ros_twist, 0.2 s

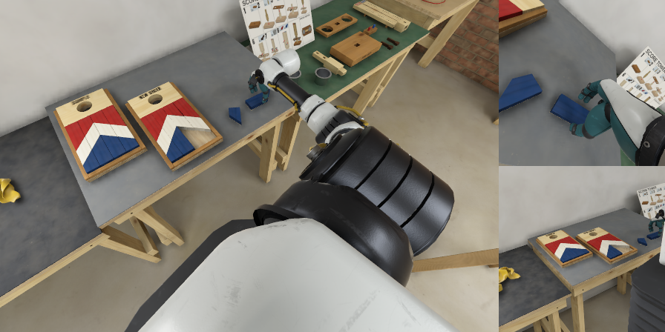R 465 -589 36, 0 0 -100, 97 -26 0, 55, tips 15 12 125, 23 82 125, 6 82 125, -10 40 66, -21 39 59. Base. Head -48 60. Camera 37 -56 667, 33 -37 -87, -74 -67 0

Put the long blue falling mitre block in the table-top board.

twist: {linear: {x: -0.002, y: 0.003, z: -0.047}, angular: {x: 0.00, y: 0.00, z: 0.00}}
gripper: {position: 0.050}
thumb: {thumb_x: 0.000, thumb_y: 0.026, thumb_z: 0.000}
index: {index_x: 0.000, index_y: -0.017, index_z: 0.000}
middle: {middle_x: 0.000, middle_y: -0.010, middle_z: 0.000}
ring: {ring_x: 0.000, ring_y: 0.000, ring_z: 0.000}
little: {little_x: 0.000, little_y: 0.000, little_z: 0.000}
cmd_vel: {linear: {x: 0.000, y: 0.000}, angular: {z: 0.00}}
head: {pan: 0.00, tilt: 0.00}
